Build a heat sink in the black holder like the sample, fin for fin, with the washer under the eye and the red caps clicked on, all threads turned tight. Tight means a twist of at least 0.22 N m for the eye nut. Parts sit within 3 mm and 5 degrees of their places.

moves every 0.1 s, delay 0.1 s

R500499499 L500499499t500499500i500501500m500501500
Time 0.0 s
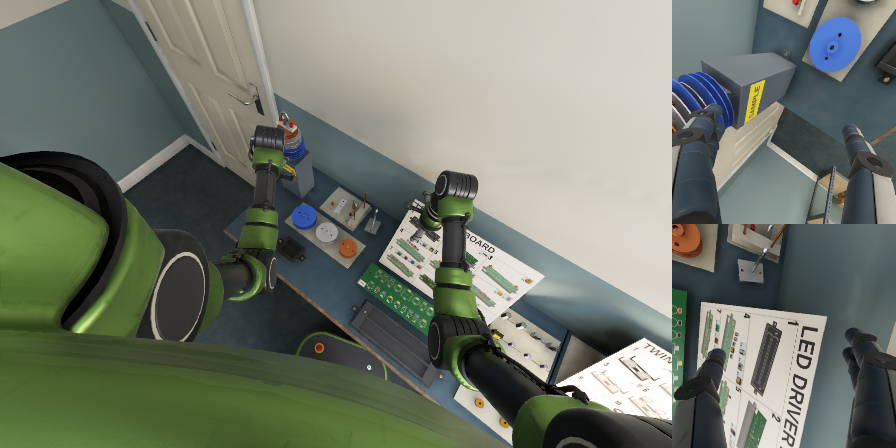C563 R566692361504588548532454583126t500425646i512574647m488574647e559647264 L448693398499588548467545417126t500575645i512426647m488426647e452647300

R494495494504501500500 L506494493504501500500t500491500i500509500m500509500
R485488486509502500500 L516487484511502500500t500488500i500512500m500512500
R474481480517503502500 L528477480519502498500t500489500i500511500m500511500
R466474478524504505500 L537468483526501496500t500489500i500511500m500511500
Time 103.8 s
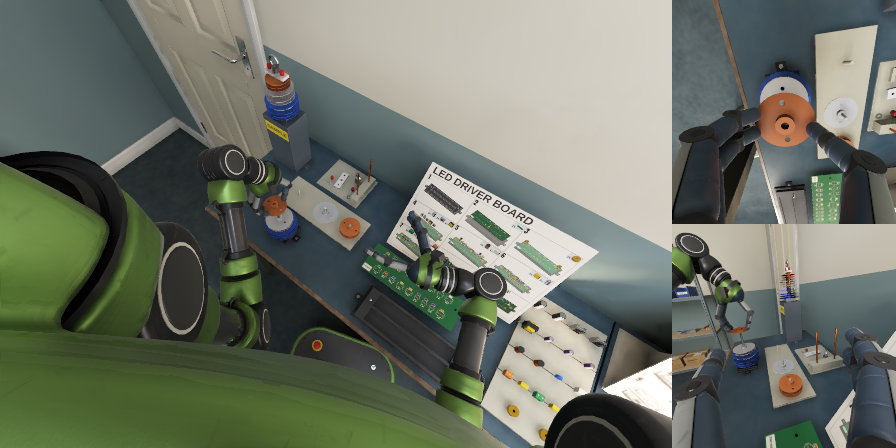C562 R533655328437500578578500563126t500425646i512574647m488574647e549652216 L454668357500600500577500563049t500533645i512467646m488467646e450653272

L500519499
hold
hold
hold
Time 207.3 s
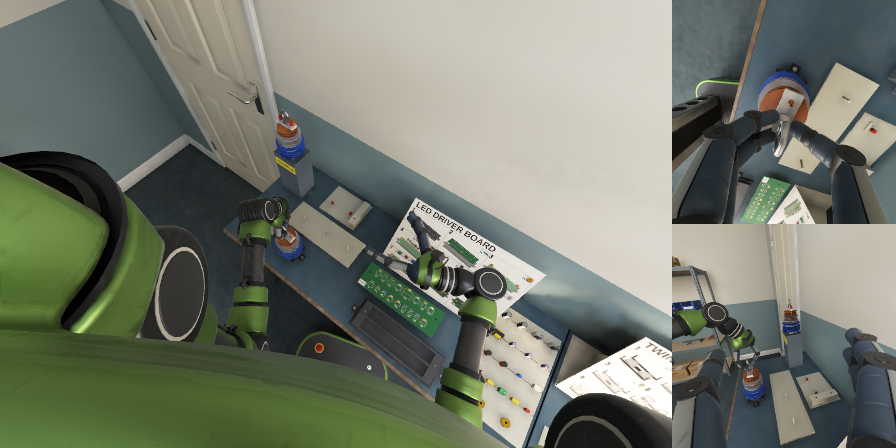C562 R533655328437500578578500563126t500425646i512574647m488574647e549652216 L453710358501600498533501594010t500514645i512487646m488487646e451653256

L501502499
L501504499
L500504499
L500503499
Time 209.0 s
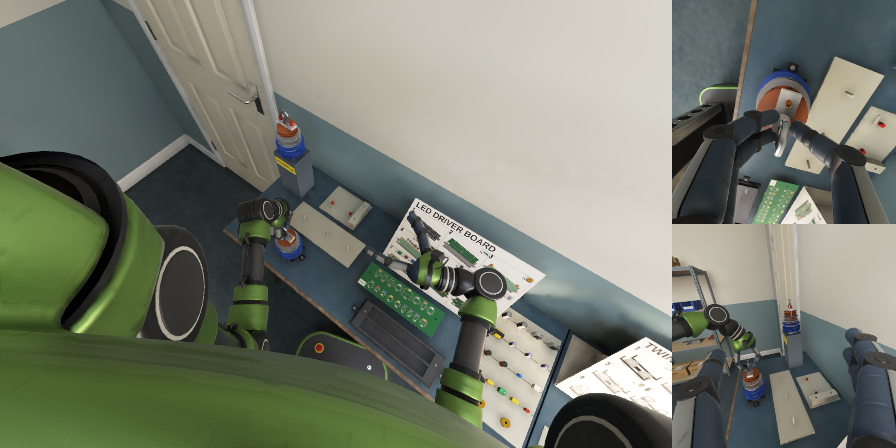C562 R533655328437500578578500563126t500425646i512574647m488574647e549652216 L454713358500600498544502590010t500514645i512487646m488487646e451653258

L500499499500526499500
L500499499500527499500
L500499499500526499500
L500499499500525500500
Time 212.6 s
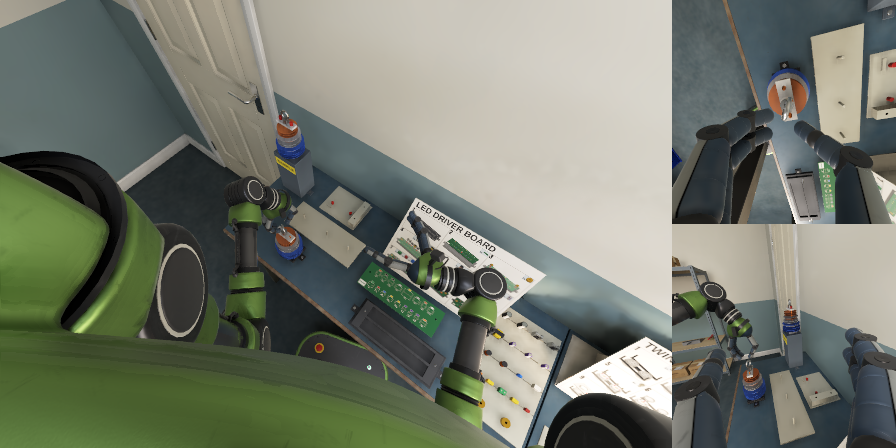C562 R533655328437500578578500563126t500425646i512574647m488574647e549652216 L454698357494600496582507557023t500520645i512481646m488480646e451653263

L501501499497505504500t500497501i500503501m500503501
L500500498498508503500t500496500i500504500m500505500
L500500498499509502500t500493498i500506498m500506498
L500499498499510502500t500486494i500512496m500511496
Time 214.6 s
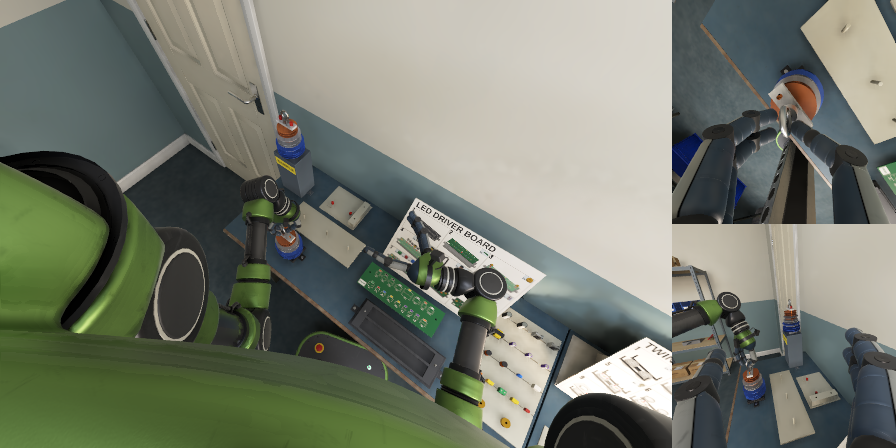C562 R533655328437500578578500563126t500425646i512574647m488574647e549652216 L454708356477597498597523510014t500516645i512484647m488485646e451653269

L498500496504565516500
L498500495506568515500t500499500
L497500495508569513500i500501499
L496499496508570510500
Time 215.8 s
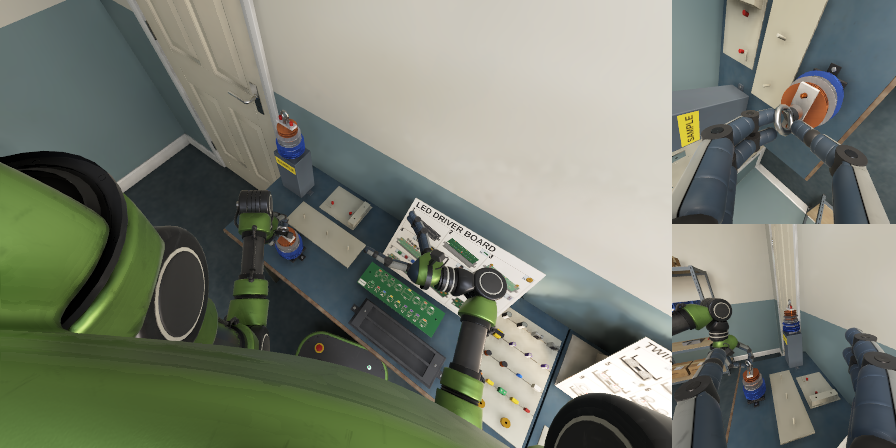C562 R533655328437500578578500563126t500425646i512574647m488574647e549652216 L451708358519587545466549420015t500516646i512484647m488485646e451653260

hold
Li500505499
Lt500498500
hold
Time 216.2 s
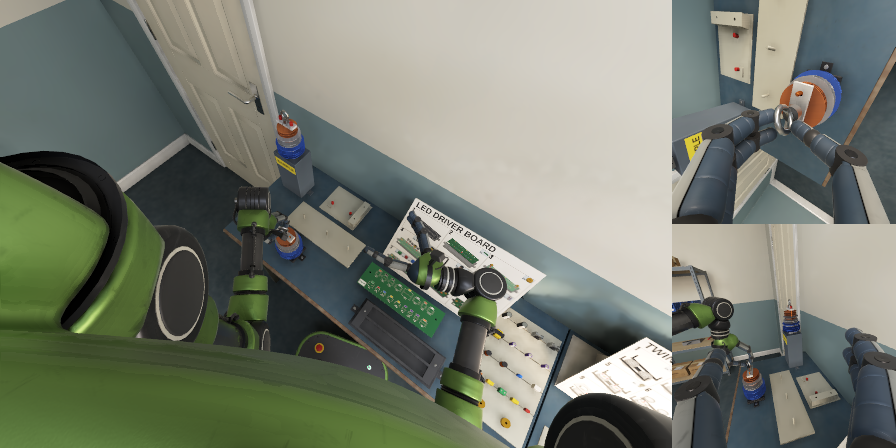C562 R533655328437500578578500563126t500425646i512574647m488574647e549652216 L451707358524588540453547425015t500516645i512484647m488485646e451653262

hold
hold
L500500498501493499500i500505498
L501499496502484499500i500506498
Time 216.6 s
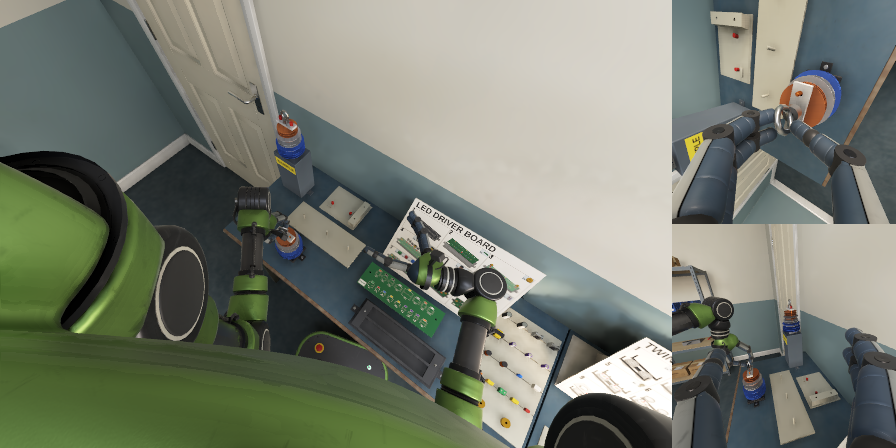C562 R533655328437500578578500563126t500425646i512574647m488574647e549652216 L451707358524588540453547425014t500516646i512484647m488485646e451653262

L502496495503466499500t500499499
L504492494503451499500
L505486494502437499500
L505481494499430499500t500501501
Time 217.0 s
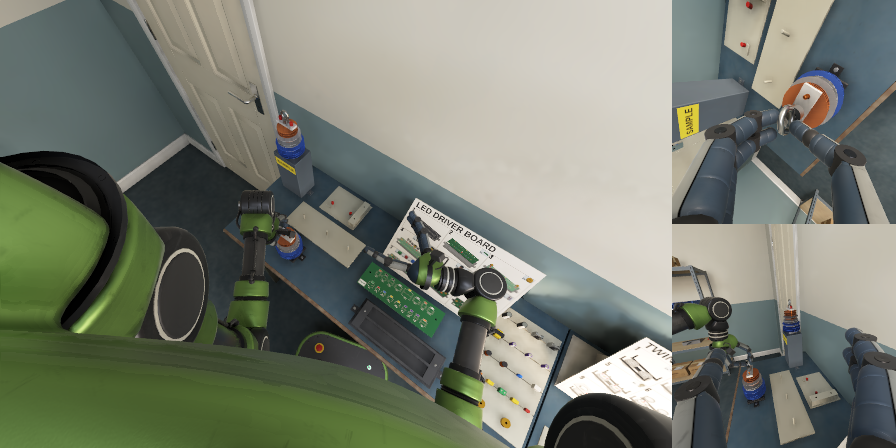C562 R533655328437500578578500563126t500425646i512574647m488574647e549652216 L452706357509587549482550415011t500514645i512487646m488485646e451653259

L506480496496426498500i500502499
L506483498493425496500i500498500
L505489500491424493500t500501500i500496501
L504494500490424489500
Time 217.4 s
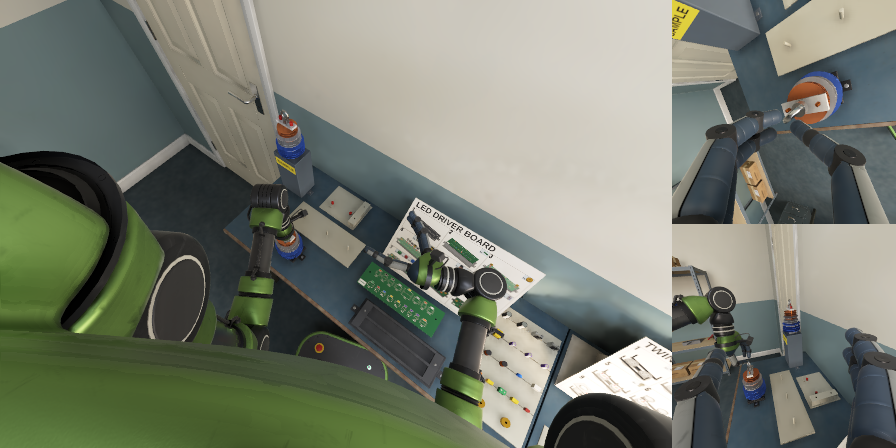C562 R533655328437500578578500563126t500425646i512574647m488574647e549652217 L453701357475589539548546426012t500516646i512488645m488485646e450653261

L503497501491423485500
L503498501493423482500
L502498501496424480500
L502498501500424479500
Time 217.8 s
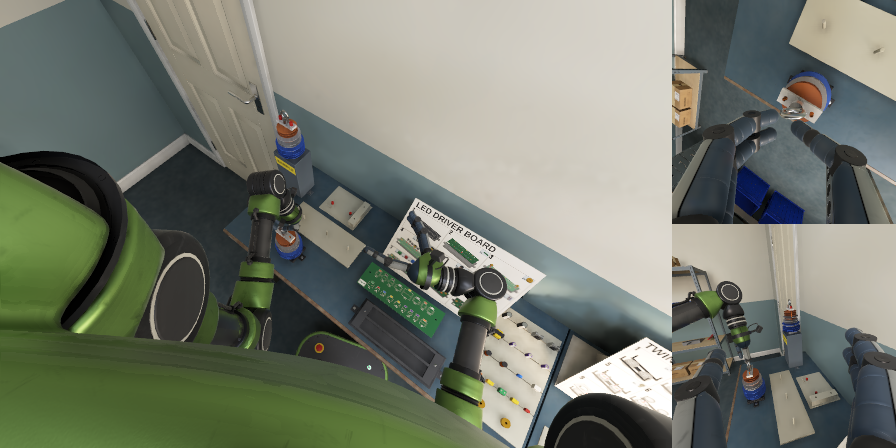C562 R533655328437500578578500563126t500425646i512574647m488574647e549652216 L453700356470595507593531483014t500516646i512486646m488485646e451653269

L501498501504424480500
L501499500507424483500
L501499500509426487500
L501500500509431490500
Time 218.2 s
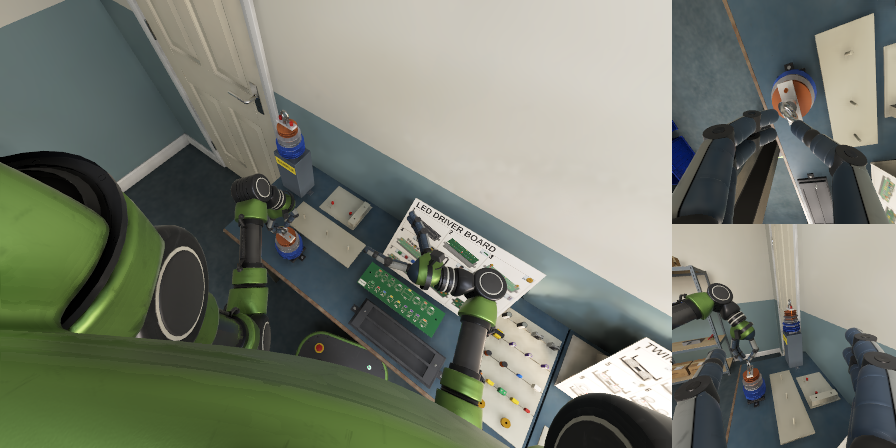C562 R533655328437500578578500563126t500425646i512574647m488574647e549652216 L454700357490599494581512558014t500516646i512486646m488485646e451653266

L501504501508443494500
L501511501507458497500
L501518500504474499500
L500522499502488500500
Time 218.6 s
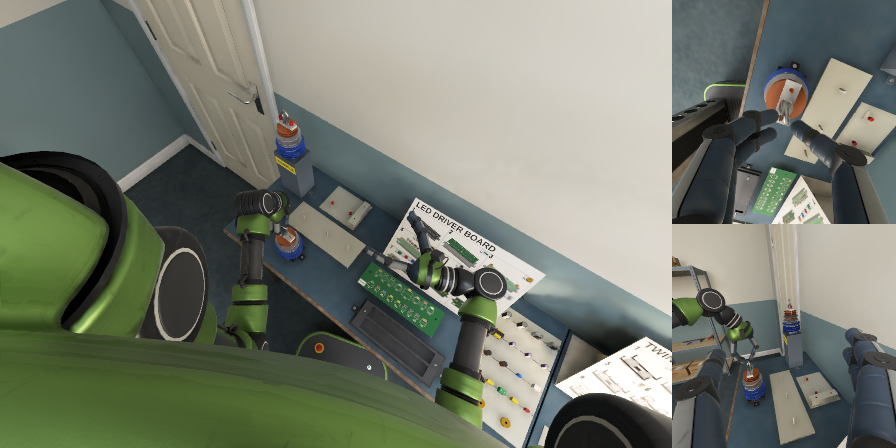C562 R533655328437500578578500563126t500425646i512574647m488574647e549652217 L454702358499600498535502594014t500516646i512486646m488485646e451653257

L500518499501503500500
L500512499499516501500
L500506498497534502500
L500502498494550504500
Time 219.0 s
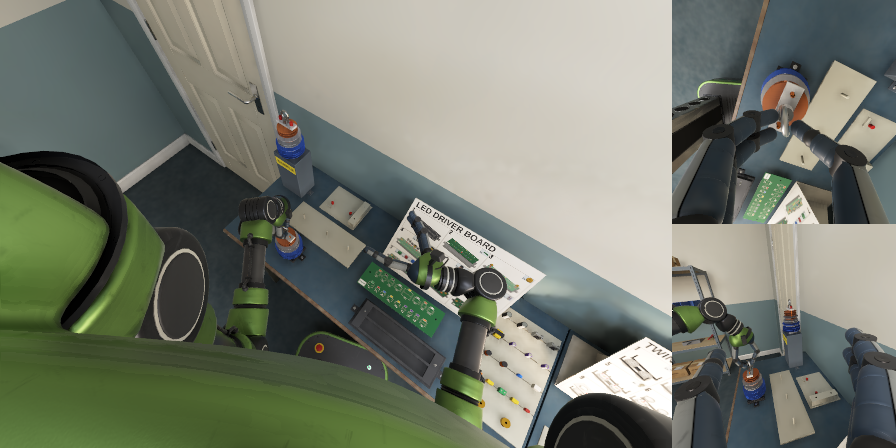C562 R533655328437500578578500563126t500425646i512574647m488574647e549652216 L455707357499600498537502593014t500516646i512486646m488485646e451653255

L499500497493563507500
L499499498492570510500
L500500497492574513500
L500499497494575516500
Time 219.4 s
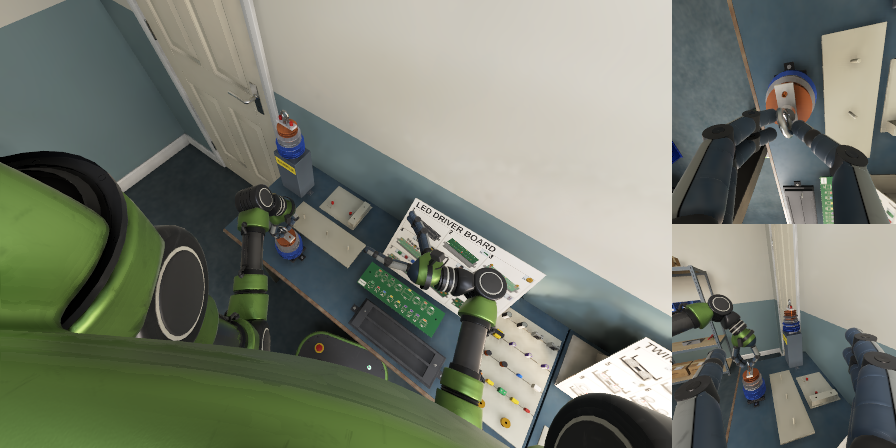C562 R533655328437500578578500563126t500425646i512574647m488574647e549652216 L454708356488599495584513553015t500517646i512485647m488485646e451653263

L500499496497576518500t500498499
L499499496500575519500
L498500495504575518500i500501500
L497499496506575516500t500497500
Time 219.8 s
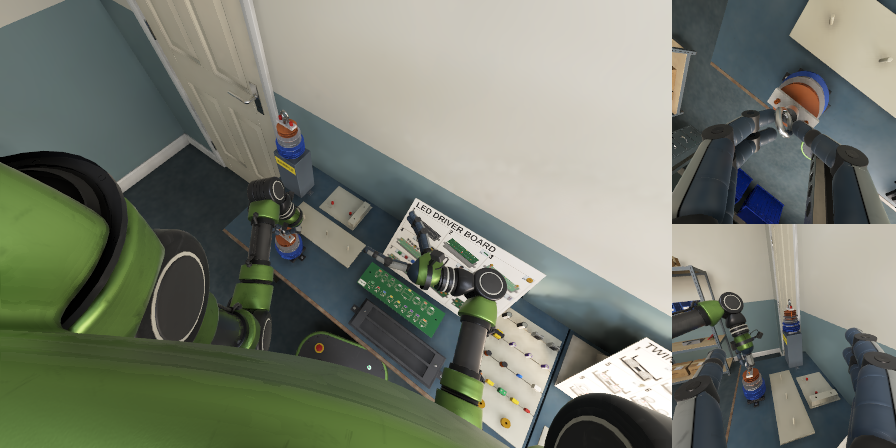C562 R533655328437500578578500563126t500425646i512574647m488574647e549652216 L453708356469595510592532478016t500517645i512484647m488485646e451653268

L496499496508575512500i500502500
L495499497508576509500
L494499498507576506500
L494499499506576503500t500498499i500503499
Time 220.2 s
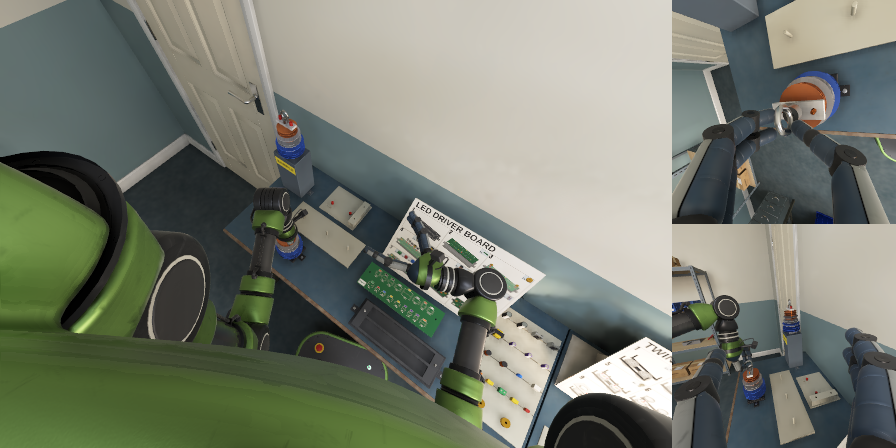C562 R533655328437500578578500563126t500425646i512574647m488574647e549652216 L452708356477589541545546424015t500516646i512484647m488485646e450653262

L495499501503574501500t500498499
L495500502500571501500
L497500503498559501500
L498500502497544502500i500503498
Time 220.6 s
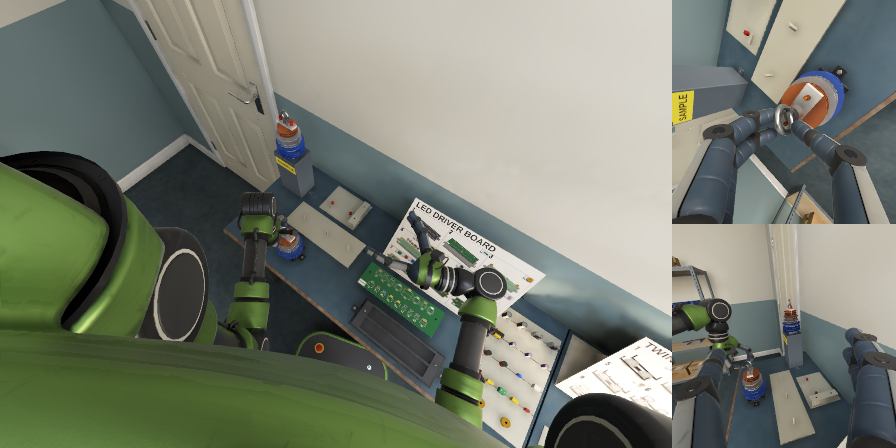C562 R533655328437500578578500563126t500425646i512574647m488574647e549652216 L451708357512587548479550416015t500516646i512484647m488485646e451653259

L499499501497527502500i500504498
Lt500498499
hold
L500499498500502500500
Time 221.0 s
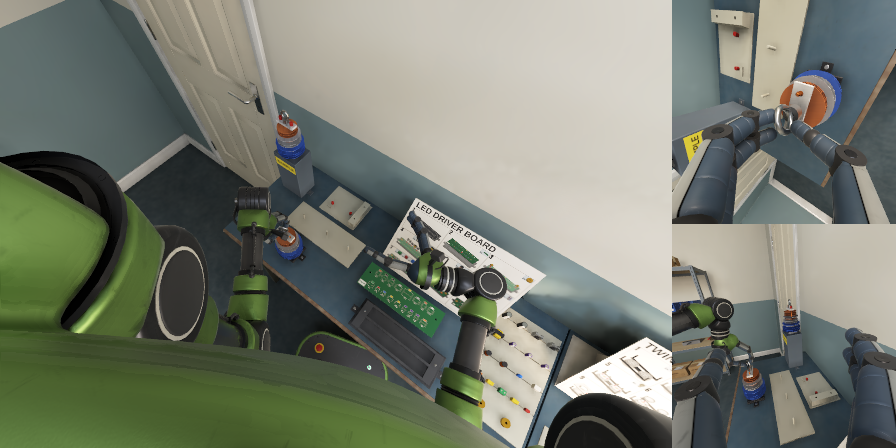C562 R533655328437500578578500563126t500425646i512574647m488574647e549652216 L451708358524588540454547425014t500516645i512484647m488485646e451653262

hold
Li500505498
L500499498501499500500
L500500498501493500500
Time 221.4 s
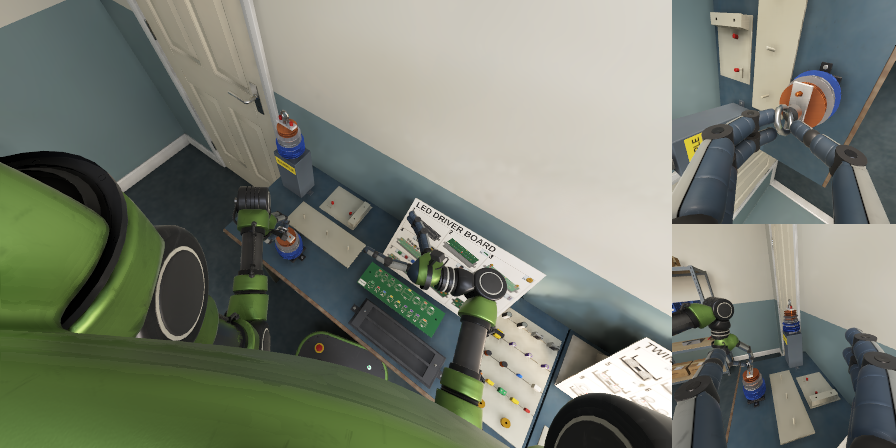C562 R533655328437500578578500563126t500425646i512574647m488574647e549652216 L451708358525588540453547425014t500515645i512484647m488485646e451653262

L501499496502483499500
L502496495503467499500
L504492494503451499500t500499500i500505499
L505485494502438499500t500500501
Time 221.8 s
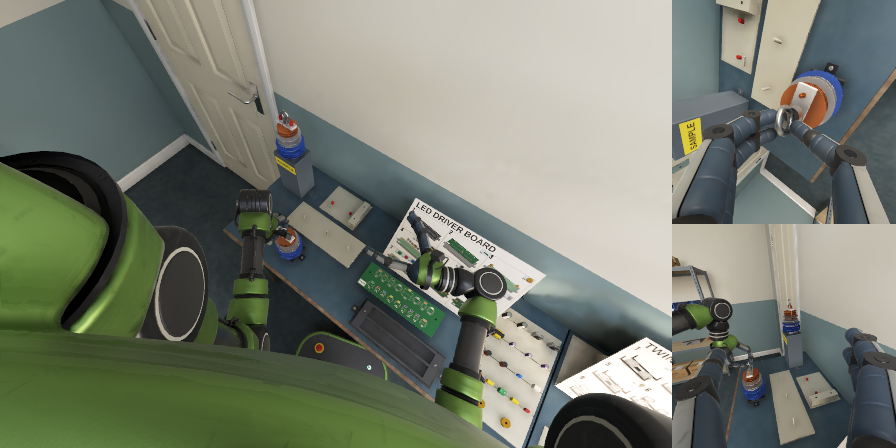C562 R533655328437500578578500563126t500425646i512574647m488574647e549652216 L451707357516587546469549418012t500515645i512486646m488485646e451653260

L505481494499430499500t500501500
L506480496496426498500t500501500i500502499
L506483498493424496500t500501500i500498500
L505489499491424493500i500496501
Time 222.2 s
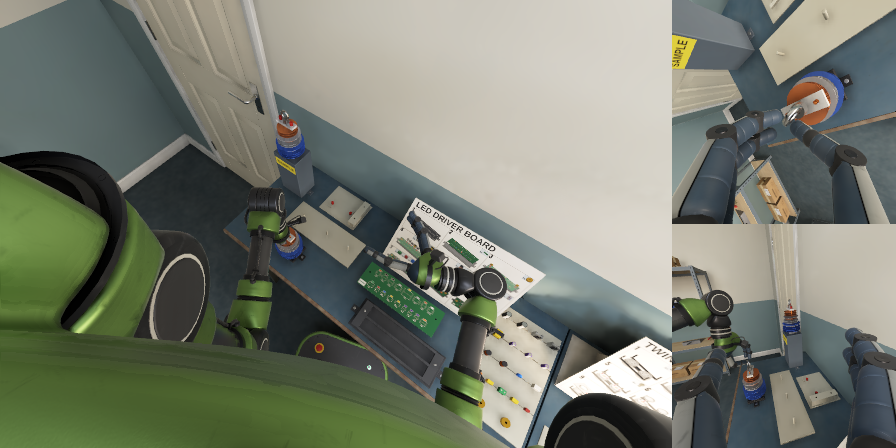C562 R533655328437500578578500563126t500425646i512574647m488574647e549652217 L452702357483588545532548418011t500515645i512489645m488485646e450653260

L504494500490423489500
L503497501490423485500
L503498501493423482500
L502498501496424480500
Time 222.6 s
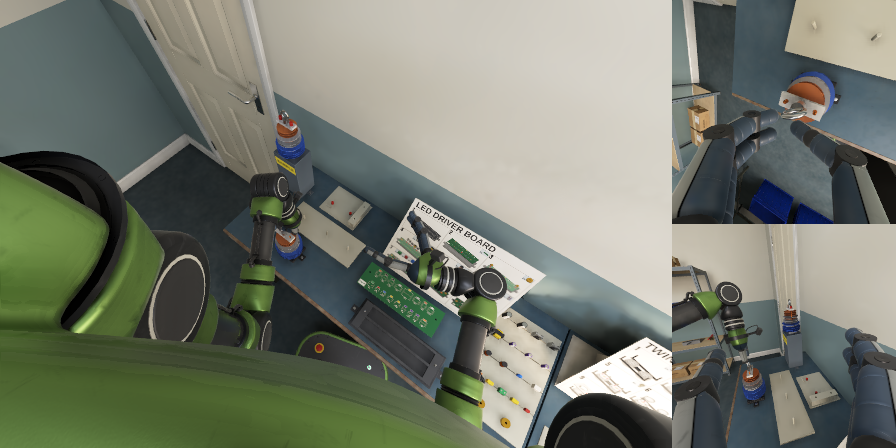C562 R533655328437500578578500563126t500425646i512574647m488574647e549652216 L453700356468594515587535465013t500516645i512485646m488485646e451653268

L502498501500424479500
L501498501504424480500
L501499500507424483500
L501499500509426487500
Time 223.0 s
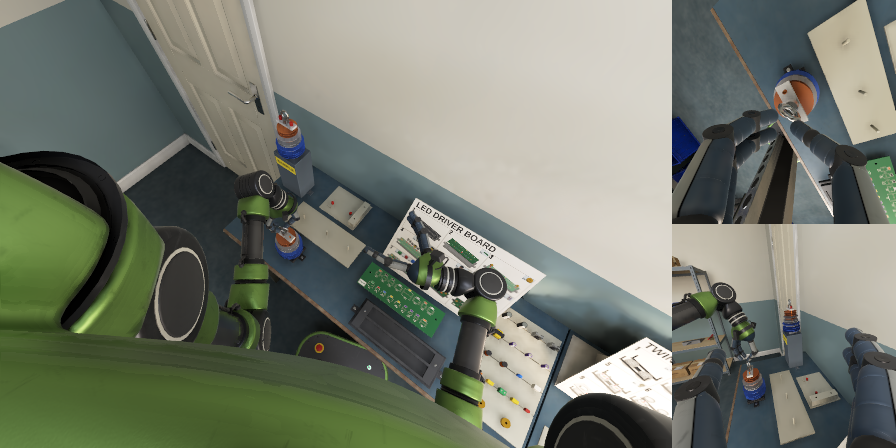C562 R533655328437500578578500563126t500425646i512574647m488574647e549652216 L454700357485599494590516540013t500516645i512485646m488485646e451653268

L501500500509430491500
L501505501508443494500
L501511501507458497500
L501518500504475499500
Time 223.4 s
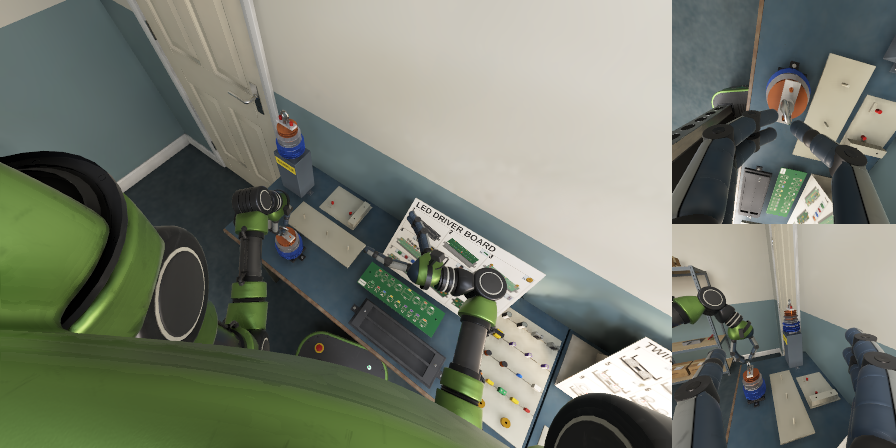C562 R533655328437500578578500563126t500425646i512574647m488574647e549652216 L454701357499600497543504590013t500516645i512485646m488485646e451653258

L500521499502488500500
L500518499501503500500
L500512499499516501500
L500506499497534502500
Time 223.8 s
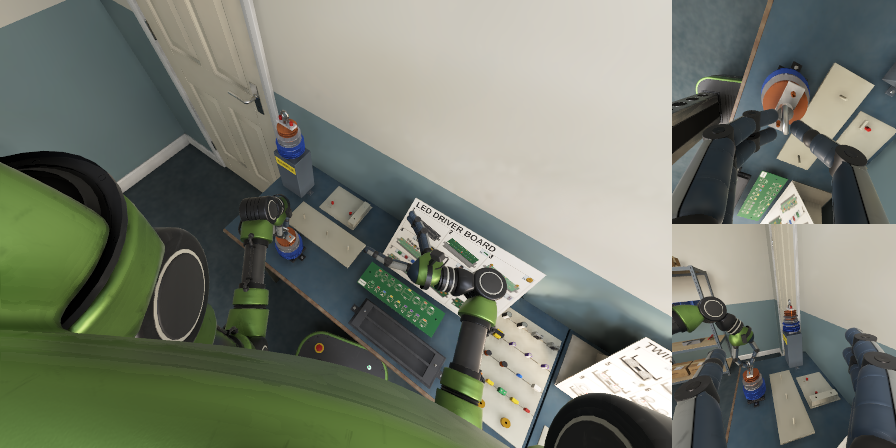C562 R533655328437500578578500563126t500425646i512574647m488574647e549652216 L455707357500600499531501595013t500516645i512485646m488485646e451653255

L500502498495550504500
L499500497493563507500
L499500497492570510500
L500500497492574513500
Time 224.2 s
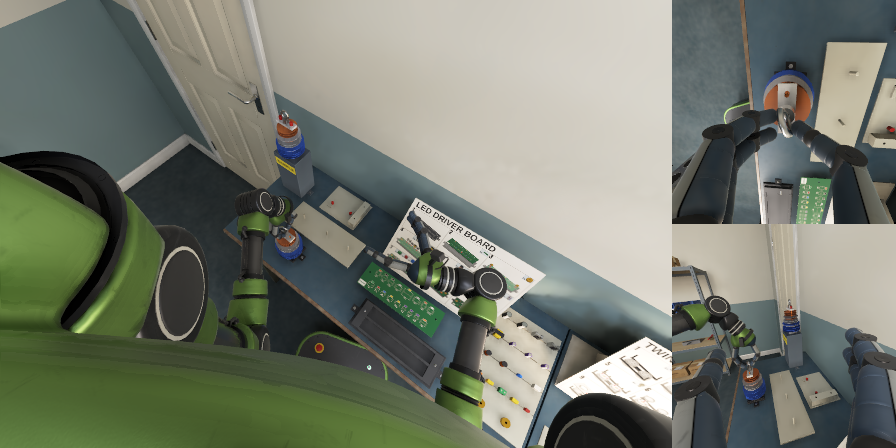C562 R533655328437500578578500563126t500425646i512574647m488574647e549652216 L454708357492600495573509568015t500517646i512485647m488485646e451653260

L500499497494575516500
L500499496497576518500
L499499496500575519500
L498500495503575518500t500498500
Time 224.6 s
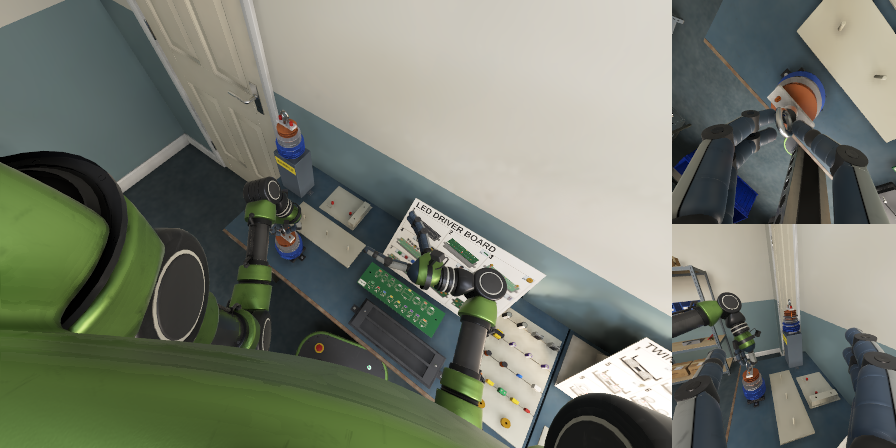C562 R533655328437500578578500563126t500425646i512574647m488574647e549652216 L453708356473596503596527496016t500517646i512484647m488485646e451653268

L497499496506575516500i500502500
L496499496508576512500
L495499497509576509500
L494499498508576506500i500503499
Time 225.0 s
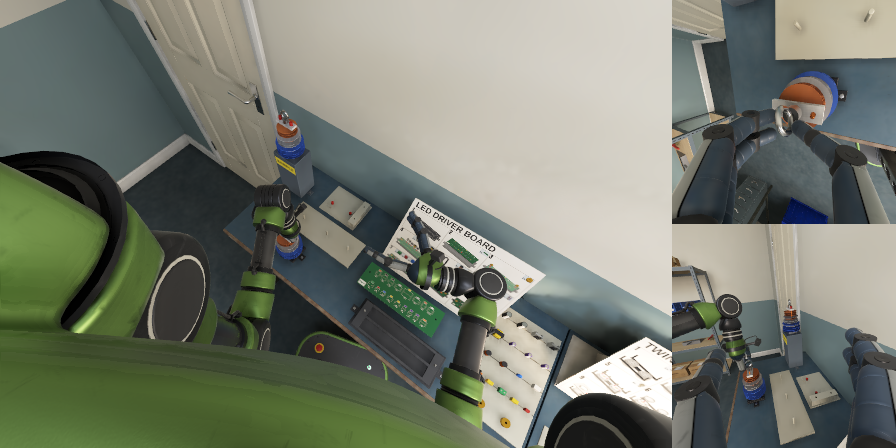C562 R533655328437500578578500563126t500425646i512574647m488574647e549652216 L452708356472590533560544433015t500517646i512484647m488485646e450653264

L494499499506575503500t500497499
L494499501502574502500
L495500503499571501500
L497500503498559502500
